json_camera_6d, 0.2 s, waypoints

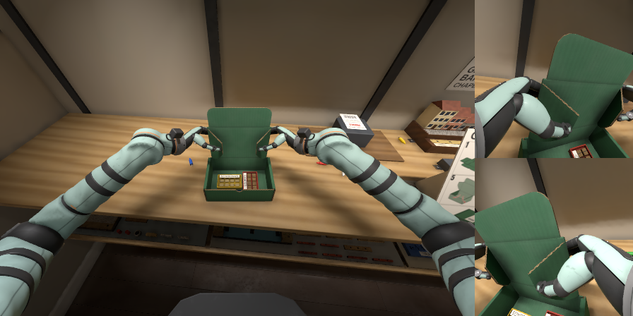R 73 -49 537, -88 33 34, -1 -73 69, 37, tips 12 13 104, 18 62 105, 3 63 105. L -60 -49 537, 88 32 35, 0 73 -69, 37, tips 12 -13 104, 18 -62 105, 4 -62 105. Base. Head 0 39. Camera 1363, 0 -69 -73
{"right": {"position": [0.073, -0.049, 0.537], "rotation": [-0.470, -0.603, -0.645, -0.007, -0.728, 0.686], "gripper": 0.037, "thumb": [0.012, 0.013, 0.104], "index": [0.018, 0.062, 0.105], "middle": [0.003, 0.063, 0.105]}, "left": {"position": [-0.060, -0.049, 0.537], "rotation": [0.474, -0.606, -0.639, 0.005, 0.728, -0.686], "gripper": 0.037, "thumb": [0.012, -0.013, 0.104], "index": [0.018, -0.062, 0.105], "middle": [0.004, -0.062, 0.105]}, "base": [0.000, 0.000, 0.000], "head": [-0.002, 0.682]}

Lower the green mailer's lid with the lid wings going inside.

{"right": {"position": [0.072, -0.052, 0.539], "rotation": [-0.469, -0.603, -0.645, -0.006, -0.728, 0.685], "gripper": 0.034, "thumb": [0.012, 0.012, 0.104], "index": [0.018, 0.058, 0.105], "middle": [0.003, 0.058, 0.105]}, "left": {"position": [-0.059, -0.051, 0.539], "rotation": [0.466, -0.609, -0.642, 0.004, 0.727, -0.687], "gripper": 0.036, "thumb": [0.013, -0.013, 0.104], "index": [0.018, -0.065, 0.105], "middle": [0.004, -0.057, 0.105]}, "base": [0.000, 0.000, 0.000], "head": [-0.001, 0.682]}
